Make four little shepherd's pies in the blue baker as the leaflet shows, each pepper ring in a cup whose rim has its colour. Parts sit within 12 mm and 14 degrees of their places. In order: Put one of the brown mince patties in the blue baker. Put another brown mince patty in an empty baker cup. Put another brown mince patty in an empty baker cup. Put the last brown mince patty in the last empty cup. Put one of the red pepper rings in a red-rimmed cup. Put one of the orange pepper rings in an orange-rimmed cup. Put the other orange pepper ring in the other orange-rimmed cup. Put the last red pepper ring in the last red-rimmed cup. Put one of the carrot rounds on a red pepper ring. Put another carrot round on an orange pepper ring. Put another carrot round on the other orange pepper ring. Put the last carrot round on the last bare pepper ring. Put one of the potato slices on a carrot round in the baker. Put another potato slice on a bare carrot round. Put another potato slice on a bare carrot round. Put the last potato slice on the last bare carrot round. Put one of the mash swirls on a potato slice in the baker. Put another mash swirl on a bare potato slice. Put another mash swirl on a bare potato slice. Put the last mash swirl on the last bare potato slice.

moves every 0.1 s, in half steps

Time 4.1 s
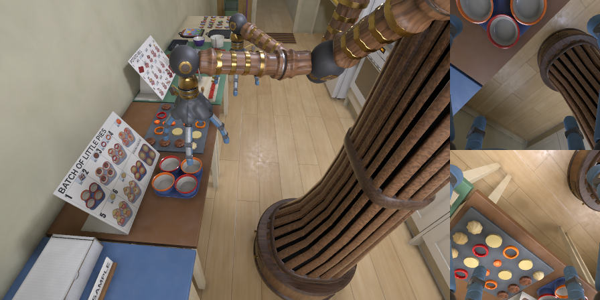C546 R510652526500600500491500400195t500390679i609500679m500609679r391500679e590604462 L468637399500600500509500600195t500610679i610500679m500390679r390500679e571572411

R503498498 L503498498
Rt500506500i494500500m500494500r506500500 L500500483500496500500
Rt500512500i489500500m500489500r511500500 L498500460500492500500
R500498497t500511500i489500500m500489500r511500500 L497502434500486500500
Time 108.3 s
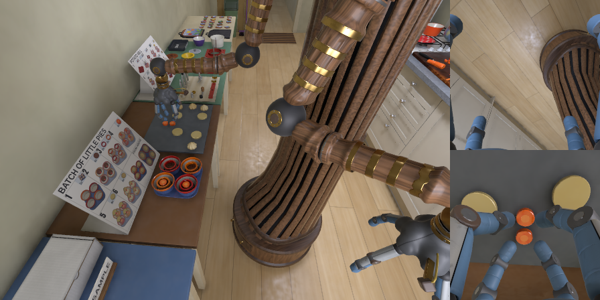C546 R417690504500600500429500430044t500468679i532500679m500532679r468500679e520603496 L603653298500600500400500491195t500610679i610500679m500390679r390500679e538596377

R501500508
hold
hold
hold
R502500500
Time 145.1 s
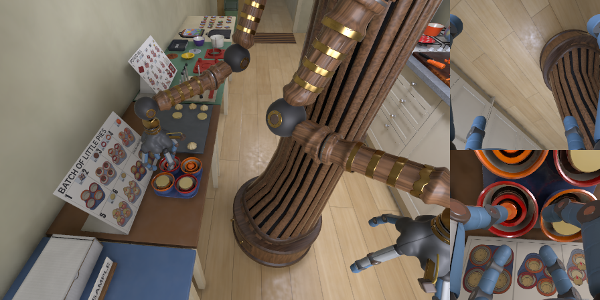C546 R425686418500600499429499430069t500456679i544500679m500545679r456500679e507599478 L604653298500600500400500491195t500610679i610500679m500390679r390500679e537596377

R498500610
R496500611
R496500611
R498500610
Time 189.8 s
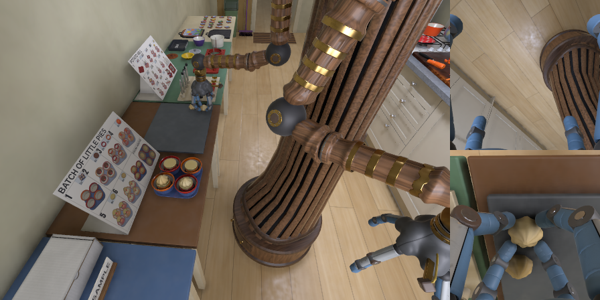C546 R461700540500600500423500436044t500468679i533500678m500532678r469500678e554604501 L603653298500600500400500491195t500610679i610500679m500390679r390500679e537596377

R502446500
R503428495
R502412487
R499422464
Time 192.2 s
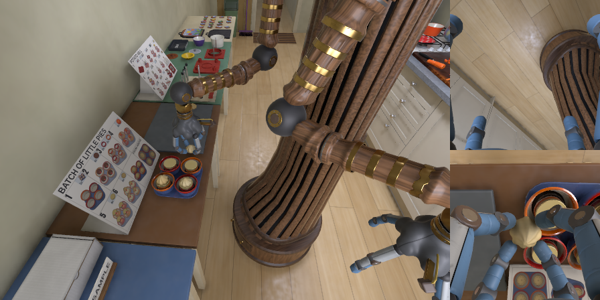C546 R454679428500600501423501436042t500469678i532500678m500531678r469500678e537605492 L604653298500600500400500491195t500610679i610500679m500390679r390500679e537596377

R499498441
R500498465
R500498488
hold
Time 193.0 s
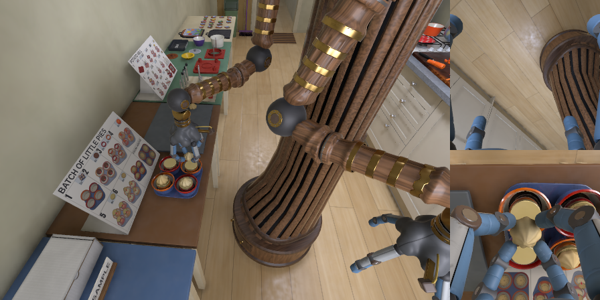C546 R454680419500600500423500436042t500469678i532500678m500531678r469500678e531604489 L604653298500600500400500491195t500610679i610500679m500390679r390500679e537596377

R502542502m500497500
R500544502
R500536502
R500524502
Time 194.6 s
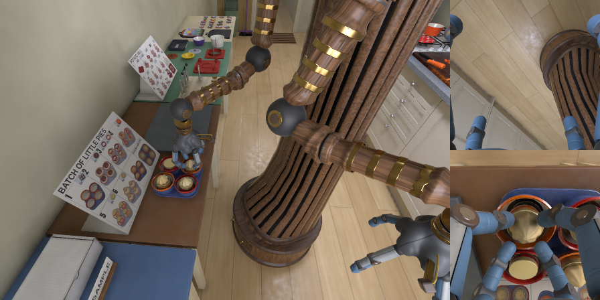C546 R454689419500600500423500436048t500466678i535500678m500534679r467500678e531604488 L604653298500600500400500491195t500610679i610500679m500390679r390500679e537596377

R503460504
R500456522i504500501
R496462556r497500501
R495476582t500499501
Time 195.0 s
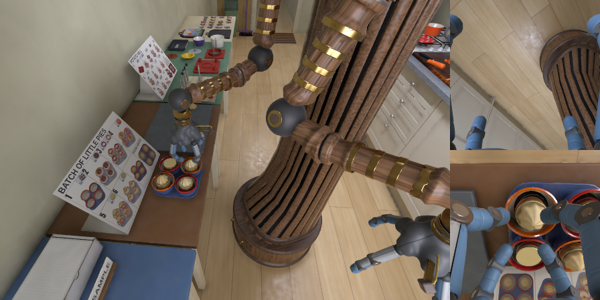C546 R454680424500600500423500436062t500460678i541500679m500541679r460500678e534605490 L604653298500600500400500491195t500610679i610500679m500390679r390500679e537596377

R492490599
R492498607
R492500607
R491502605
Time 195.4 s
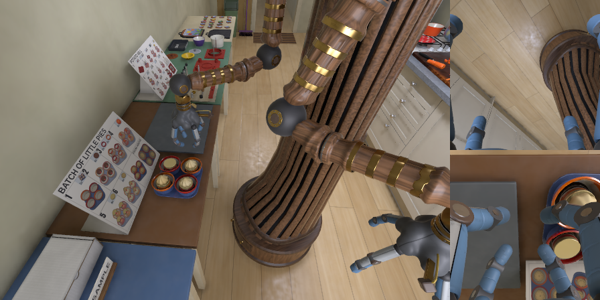C546 R452679446500600500423500436063t500459679i541500679m500541679r459500679e544605495 L604653298500600500400500491195t500610679i610500679m500390679r390500679e537596377

R491502603
R491500605
R491498605
R491498605
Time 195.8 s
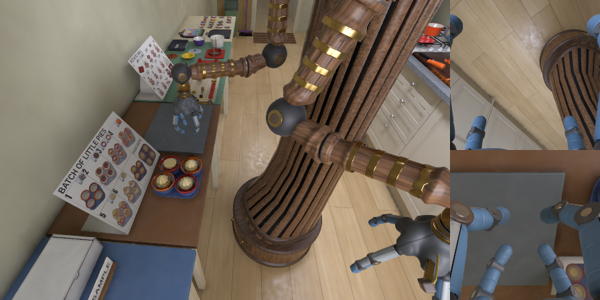C546 R449679469500600500423500436063t500459679i541500679m500541679r459500679e550604498 L604653298500600500400500491195t500610679i610500679m500390679r390500679e537596377

R491500605
R493500603
R491500603
R491500605
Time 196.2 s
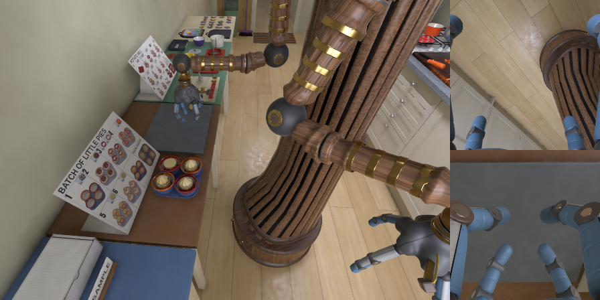C546 R447679492500600500423500436063t500459679i541500679m500541679r459500679e551604499 L604653298500600500400500491195t500610679i610500679m500390679r390500679e537596377

R491500603
R493500603
R493500603
R491506603
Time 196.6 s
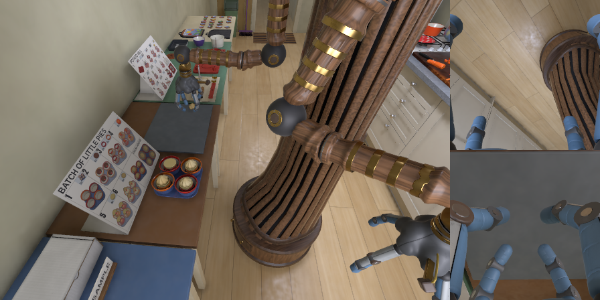C546 R445680515500600499423500436063t500459679i541500679m500541679r459500679e548605499 L604653298500600500400500491195t500610679i610500679m500390679r390500679e537596377

R491516601
R494526597
R494534587
R493534571
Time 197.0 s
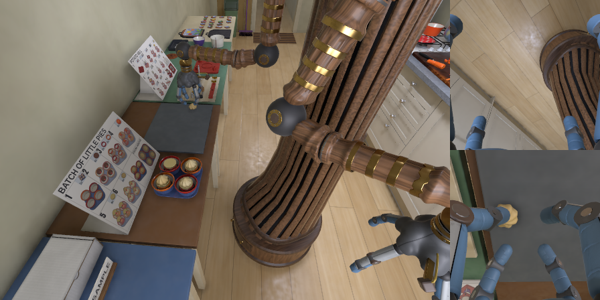C546 R443685537500600499423500436063t500459679i541500679m500541679r459500679e540605500 L603653298500600500400500491195t500610679i610500679m500390679r390500679e537596377

R496530552
R498520531
R502508512
R503498504
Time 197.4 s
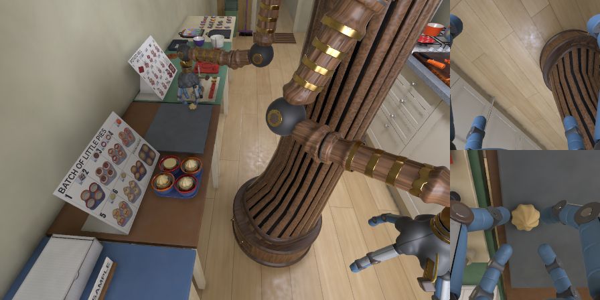C546 R443690544500600500423500436063t500459679i541500679m500541679r459500679e536605500 L603653298500600500400500491195t500610679i610500679m500390679r390500679e537596377

hold
hold
hold
hold
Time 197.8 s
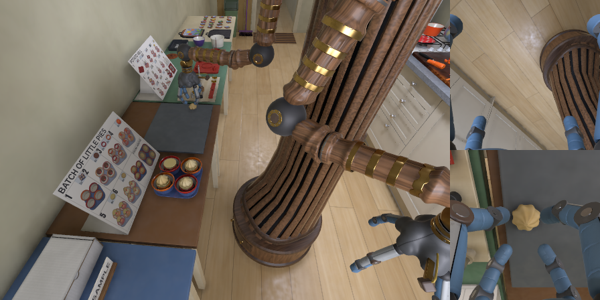C546 R443690544500600500423500436063t500459679i541500679m500541679r459500679e536605500 L604653298500600500400500491195t500610679i610500679m500390679r390500679e537596377

R502500498
hold
R502498500
hold
hold
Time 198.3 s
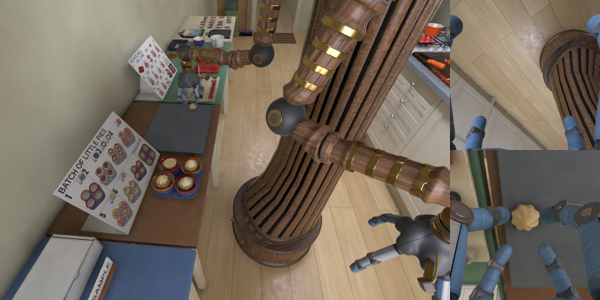C546 R443690544500600500423500436063t500459679i541500679m500541679r459500679e536605500 L603653298500600500400500491195t500610679i610500679m500390679r390500679e537596377

R502520500
R502540500
R502544500
R502538500
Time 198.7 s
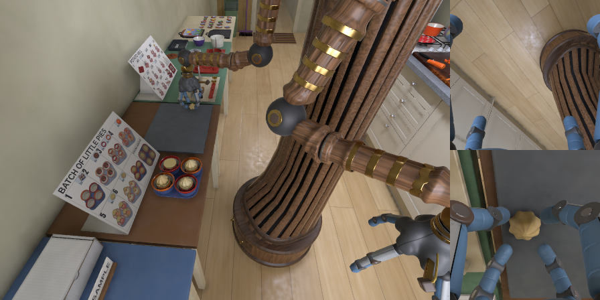C546 R443698544500600500423500436063t500459679i541500679m500541679r459500679e535605500 L603653298500600500400500491195t500610679i610500679m500390679r390500679e537596377

R502528502
R502516502
R502506500
Ri501500500
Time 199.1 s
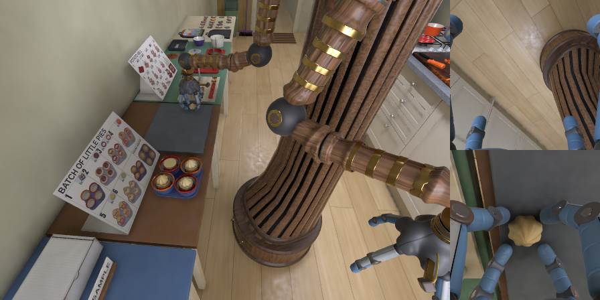C546 R443701544500600500423500436062t500459679i541500679m500541679r459500679e534605500 L604653298500600500400500491195t500610679i610500679m500390679r390500679e537596377

hold
Rt500500499
Rt500504500i498500500m500498500r503500500
Rt500505500i495500500m500495500r505500500
Rr505500500
Rt500505500i495500500m500495500r505500500
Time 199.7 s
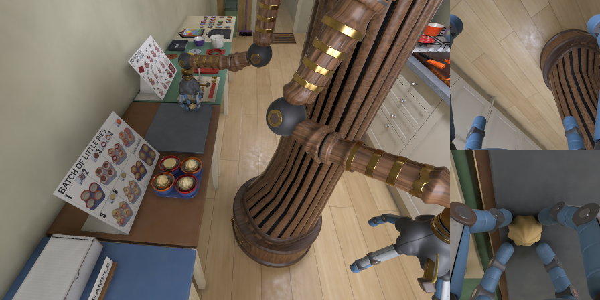C546 R442701544500600500423500436055t500463679i537500679m500537679r462500679e534605500 L604653298500600500400500491195t500610679i610500679m500390679r390500679e537596377

Rt500505500i495500500m500495500r505500500
Rt500505500r505500500
Rt500505500i495500500m500496500r505500500
Rt500500499i501500500m500501500r505500500
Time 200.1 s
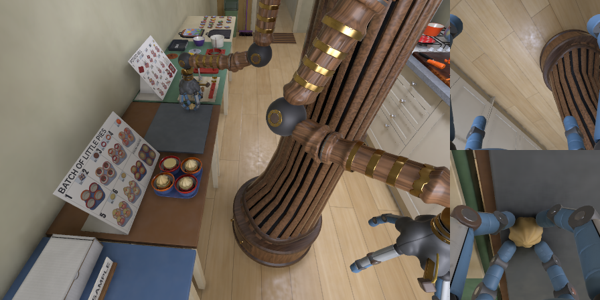C546 R442701544500600501423500436047t500467679i534500679m500534679r468500679e534605500 L604653298500600500400500491195t500610679i610500679m500390679r390500679e537596377

Rt500502499i497500499m500497499r503500499
Rt500504498i494500497m500494497r506500497
R504502499r505500497
R504492501m500494498
R502478502
R502454500
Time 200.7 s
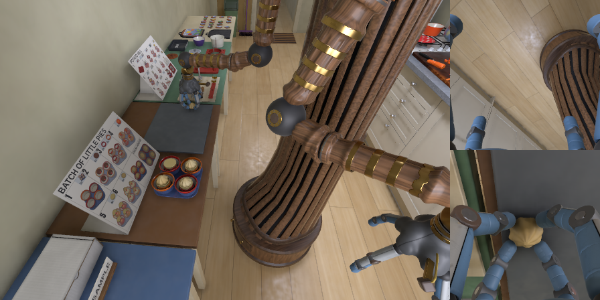C546 R443699544500600500423500436044t500469679i533500678m500532678r469500678e534605500 L603653298500600500400500491195t500610679i610500679m500390679r390500679e537596377

R502436498
R500418492
R498412478
R496438444500498500500
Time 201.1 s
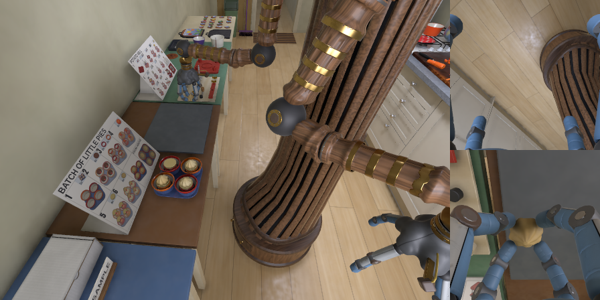C546 R442682542499600501423500436043t500469678i533500678m500532678r469500678e538605500 L604653298500600500400500491195t500610679i610500679m500390679r390500679e537596377

R492472412498494498500
R489490396498492498500
R490498394500492500500
R491502396500494500500
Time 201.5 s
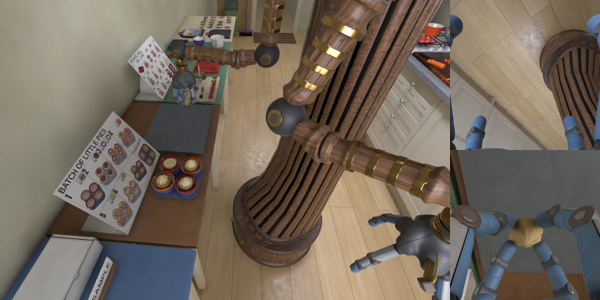C546 R440678521500600501426501433043t500469678i533500678m500532678r469500678e542605499 L603653298500600500400500491195t500610679i610500679m500390679r390500679e537596377

R491502396498494500500
R489500396498492500500
R489500396498492500500
R489500396498494500500
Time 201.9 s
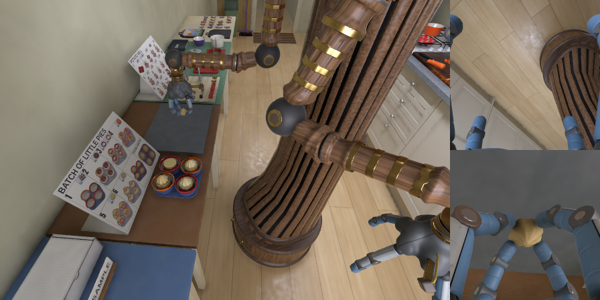C546 R437679497500600501430501429043t500469678i532500678m500532678r469500678e542605498 L604653298500600500400500491195t500610679i610500679m500390679r390500679e537596377

R491500398498494500500
R491498398498492500500
R491498396498492498500
R489500396498492498500
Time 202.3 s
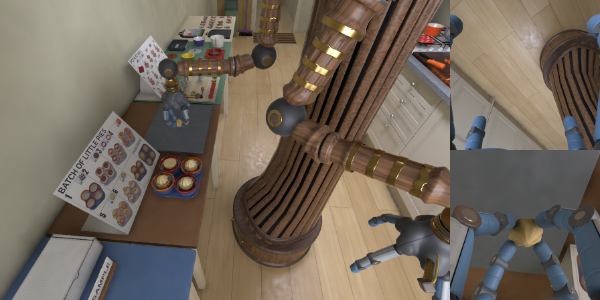C546 R435679474500600501433501425043t500469678i532500678m500531678r469500678e536605496 L604653298500600500400500491195t500610679i610500679m500390679r390500679e537596377

R489500398498494500500
R491500398498494500500
R491498398498492500500
R489498398498492500500
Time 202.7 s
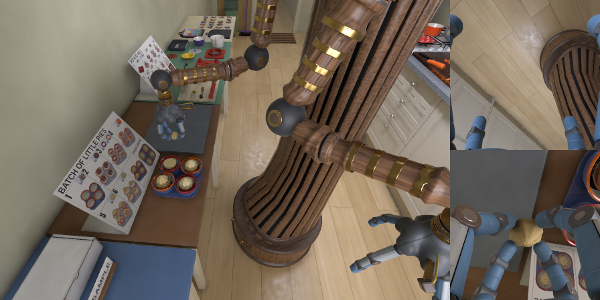C546 R432679451500600501437501422043t500469678i532500678m500531678r469500678e528604491 L604653298500600500400500491195t500610679i610500679m500390679r390500679e537596377

R489498400498494500500
R490500406498494500500i495499498m501496499r504501499
R492498414498492500500
R495498432498494500500
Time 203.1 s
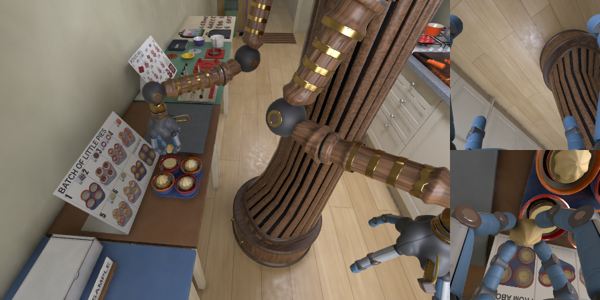C546 R430679429500600501442501419042t500469678i532500678m500531678r469500678e518602484 L604653298500600500400500491195t500610679i610500679m500390679r390500679e537596377

R497498452498496500500
R498498476
hold
hold
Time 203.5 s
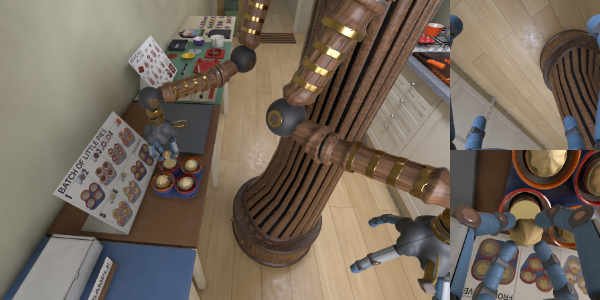C546 R429679422500600501443501418042t500469678i532500678m501531678r469500678e514601481 L604653298500600500400500491195t500610679i610500679m500390679r390500679e537596377

hold
Rm500496498r503499499
hold
hold
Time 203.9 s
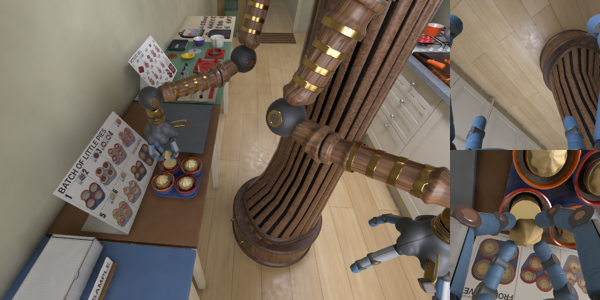C546 R429679422500600500443500418042t500469678i532500678m500531678r469500678e514601481 L604653298500600500400500491195t500610679i610500679m500390679r390500679e537596377

R501498504
hold
hold
hold
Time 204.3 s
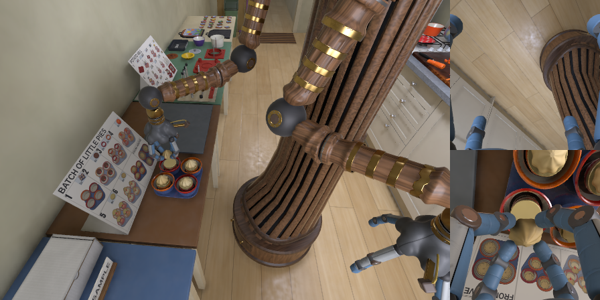C546 R429679423500600500443500418042t500469678i532500678m500531678r469500678e515601481 L604653298500600500400500491195t500610679i610500679m500390679r390500679e537596377

R502520500
R500540500
R500544500
R500540502
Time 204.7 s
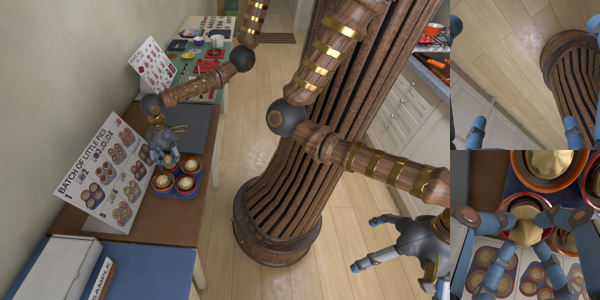C546 R428688422501600500443501418042t500469678i532500678m500531678r469500678e513601481 L604653298500600500400500491195t500610679i610500679m500390679r390500679e537596377

R502532502
R502520502
R503508504
hold
